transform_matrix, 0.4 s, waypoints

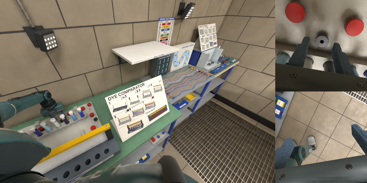R 201 -369 864, 33 1 -94, -2 -100 -1, 110. L 373 650 843, -1 0 -100, 76 -65 -1, 44. Base. Head 15 40. Camera 111 22 1439, 74 20 -64, 26 -97 0
right matrix: 0.944 -0.017 0.330 0.201 -0.020 -1.000 0.006 -0.369 0.330 -0.013 -0.944 0.864; gripper: 0.110
left matrix: 0.651 0.759 -0.012 0.373 0.759 -0.651 -0.004 0.650 -0.011 -0.007 -1.000 0.843; gripper: 0.044
base: 0.000 0.000 0.000
head: 0.262 0.700

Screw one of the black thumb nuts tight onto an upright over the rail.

right matrix: 0.944 -0.017 0.330 0.201 -0.020 -1.000 0.006 -0.368 0.330 -0.013 -0.944 0.864
left matrix: 0.651 0.759 -0.012 0.376 0.759 -0.651 0.005 0.649 -0.004 -0.013 -1.000 0.818
